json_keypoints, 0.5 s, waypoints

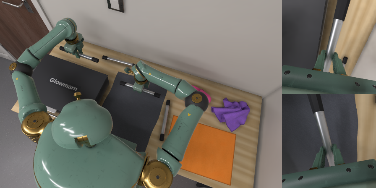R 500 -31 882, 1 0 -100, 100 1 1, 21. L 550 364 950, 1 0 -100, 100 -1 1, 21. Base. Camera 61 -181 1838, 39 13 -91, 36 -93 2
{"right": {"points": [499.1, -31.2, 1001.8, 479.8, -31.4, 881.6, 521.0, -31.1, 882.0]}, "left": {"points": [549.2, 364.1, 1069.6, 570.5, 364.2, 949.7, 529.3, 364.5, 949.5]}, "base": [0.0, 0.0, 0.000]}

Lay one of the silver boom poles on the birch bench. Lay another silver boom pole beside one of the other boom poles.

{"right": {"points": [452.6, -8.3, 958.8, 437.4, -7.8, 838.7, 468.9, -7.7, 838.9]}, "left": {"points": [504.0, 301.5, 1074.0, 519.7, 300.3, 954.0, 488.3, 300.2, 954.0]}, "base": [0.0, -0.2, 0.000]}
